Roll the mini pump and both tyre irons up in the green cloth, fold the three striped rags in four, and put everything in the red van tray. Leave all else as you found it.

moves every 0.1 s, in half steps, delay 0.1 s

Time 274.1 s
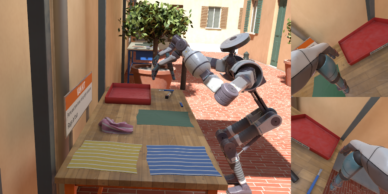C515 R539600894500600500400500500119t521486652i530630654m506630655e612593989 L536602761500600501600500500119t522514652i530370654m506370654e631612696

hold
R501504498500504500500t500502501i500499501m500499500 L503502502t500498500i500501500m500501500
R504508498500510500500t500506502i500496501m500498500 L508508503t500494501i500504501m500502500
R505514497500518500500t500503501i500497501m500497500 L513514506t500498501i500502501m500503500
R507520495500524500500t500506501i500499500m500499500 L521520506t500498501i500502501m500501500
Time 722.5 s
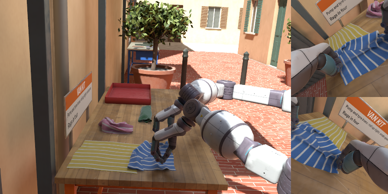C515 R528643592499600500400499503000t521552652i529569654m506566654e625601683 L526643531499600500600501495000t520444650i529433654m506436652e618610436

R500486500t501501501i500496500m500496500 L500488500i500516493
Rt501502499i500497499m500499500 L500494500m500504498
Rt501511496i500492497m500497498
Rt501504499i500497499m500499500 Lt503486494i499513495m500503499
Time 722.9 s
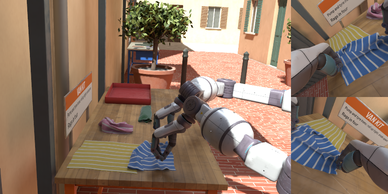C515 R528641592499600500400499503000t521553652i530566654m506563654e625600683 L526641531500600500600500495000t521444650i531433654m506437652e618609436

Lt502493497i499507497m501500500
Rt501502500m501500500 Lt501496498i499505498m500499501
Rt501500500i500499500m500502500 Lt501501499i500502499m500497501
R498500499t500498500m500503500 Lt500508501i500497500m499495501
R497500500500498500500t500493500i500503500m500506500 L503502500t500515502i500491501m500490502
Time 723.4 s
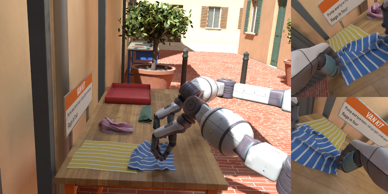C515 R528641592499600500400499503000t521551653i530567655m506565654e624600683 L526641531500600500600500495000t520448651i531432654m506433653e618609436

R497502500t500497500i500500499m500502500 Lt500510502i500494501m500494501
R497504500t500496500i500503500m500504500 L502502501500498500500t500508501i500494501m500494501
R497504500500498500500m500502500 L502502501
R497504500t500495500i500506500m500505500 L502504501t501506500i500494500m500494500
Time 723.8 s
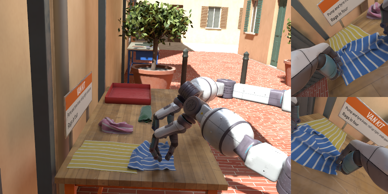C515 R528642591499600500400499501003t521546653i530570655m506570654e624600683 L526642531499600500600501496015t520460652i530424655m505425655e618610436

R497504500t501498500i500502500m500502500 L503506500t501502501i500498500m500498500
R498504499500498500500t501496500i500504500m500504500 L503506500t500504501i500496500m500496500
R498506499t500498500i500502500m500502500 L502506501500498500500
R500506500t500495500i500505500m500505500 L500506500t500505500i499495500m500494500
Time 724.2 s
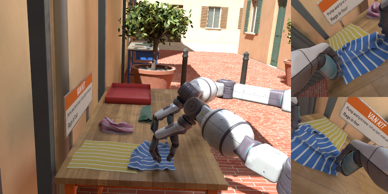C515 R527643591499600500400499500011t521542653i530574655m506574654e624601683 L527643531499600500600501496024t521464653i530420655m505420655e618610436

R500508500t500498500i500502500m500502500 L500508500t501501500i499500500m500499500
R500510500500498500500t500496500i500504500m500504500 L500510500t501503500i500498500m500497500
R500512500t500493500i500506500m500506500 L500510500t500505500i500495500m500495500
R499516502t500490500i500509500m500509500 L500514500t500509500i500491500m500491500
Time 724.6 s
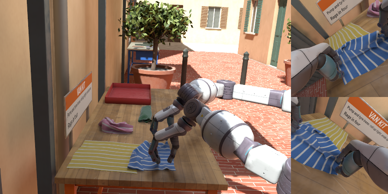C515 R527645591499600500400499499022t521537653i530579655m506579654e625602683 L527645532500600500600500497032t521468653i530416655m505416655e618611436

R500518500t500489500i500511500m500511500 L500518500t500511500i500489500m500489500
R500522500t500490500i500510500m500510500 L500522500t500510500i500490500m500490500
R500522500 L500524500
R500518500 L500520500
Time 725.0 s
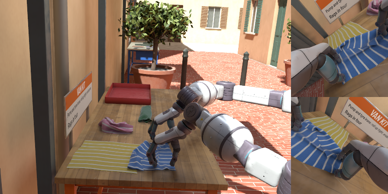C515 R527649591500600500400500499046t521525653i530591655m506591654e625604683 L527649532499600500600501497056t521480653i530404655m505403655e619614436

R500512500 L500514500
hold
hold
Lm501500500
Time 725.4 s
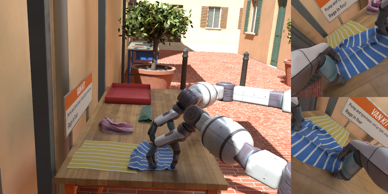C515 R527650591499600500400499499047t521524653i530592654m506592654e625605683 L527651532500600500600500497057t521481653i530403655m506403655e619615436

Ri499500500 Lt501501500
Rt500502500i500498500m500498500 L498504499t500498500i500503500m500503500
R497506500t501504500i500498500m500499500 L497504500t500495500m500501500
R494506501t501511498i500494499m500497499 L496504499t501489499i500506499m500503499
Rt502520496i500489498m500495499 L493504499t502480497i500512498m500506499
R496506499t502526494i500484497m500492498 L493504499t502473494i500517497m500510498
R496504499i500487497m500492498 L494504501t502478495i500514497m500509498
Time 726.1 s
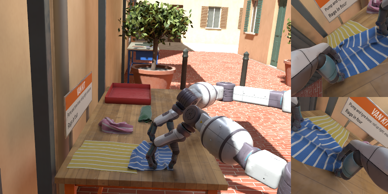C515 R526651592499600500400499499025t523539650i530583653m506587653e624605683 L526651531500600500600500497034t522466651i530413654m506408654e618615436

R496502499t501512497i500491498m500493499 L494502501t501486497i500511498m500508499
R496500499t500504499m500495500 L494500501t500496500m500506500
R496500499t500500501i500498500m500497501e498494499 L494500501t499501501i500502500
R496500499t499498502i500499501m500498501e500494500 L494500501t499503502i500500501m500503501e499494502
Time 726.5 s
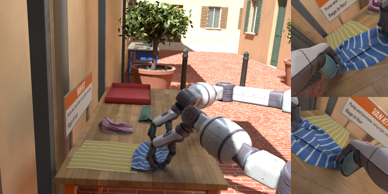C515 R525651591500600500400500499003t523553648i530573651m506579652e624605682 L525651532500600500600500497006t524449648i530426651m506419652e618615437

R496502499t499497502e500498500 L494500501t499504502e499492502
R496502499m500499501
R496502502t500498501m500498500 L496502502t500498500i500502500m500503500
R494502501i500500501m500499501 L494502501
